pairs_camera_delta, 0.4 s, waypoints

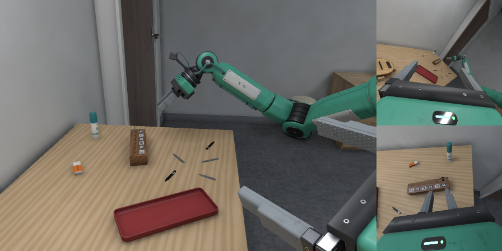R -91 -68 1011, -73 67 11, -19 -35 92, 30. L 104 36 296, -56 -27 79, 76 -55 35, 110. Camera 471, 1 -92 -40

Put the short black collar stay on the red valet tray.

R: position x=-49 y=+41 z=+25 rotation rx=+3.4 ry=+4.5 rz=-5.3 | L: position x=+0 y=+0 z=+0 rotation rx=+0.1 ry=+0.0 rz=+0.1
